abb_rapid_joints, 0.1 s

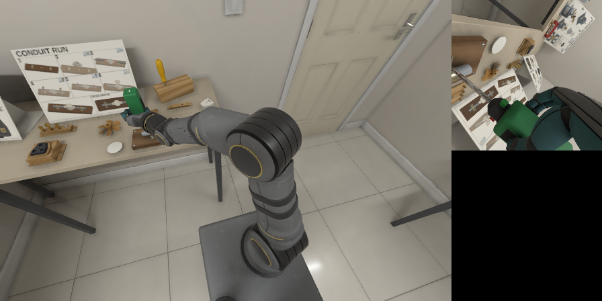R joints -19 16 14 111 -7 -28 -82, 557 304 174, 98 -1 -18, 0 100 -1, 36, tips 13 15 105, 20 64 105, 6 64 104. Torso joints 463. Base. Head -16 53. Camera 11 140 577, 58 -16 -80, -27 -96 0
MoveAbsJ [-19.4,15.6,14.3,111.1,-7.1,-27.9,-82.3], vmax, fine, tool0;
g_MoveTo 36.4;
Set_thumb [13.0,14.8,104.5];
Set_index [20.2,63.8,105.1];
Set_middle [5.6,63.7,104.5];
Set_torso [463.3];
Set_base [0.0,0.0,0.0];
Set_head [-15.6,52.9];

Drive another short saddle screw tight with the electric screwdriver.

MoveAbsJ [-19.4,15.7,14.3,111.3,-7.0,-28.1,-82.5], vmax, fine, tool0;
g_MoveTo 21.6;
Set_thumb [13.6,39.6,98.2];
Set_index [19.1,50.1,102.2];
Set_middle [5.2,52.2,101.9];
Set_base [-0.1,0.0,0.0];
Set_head [-15.7,52.9];
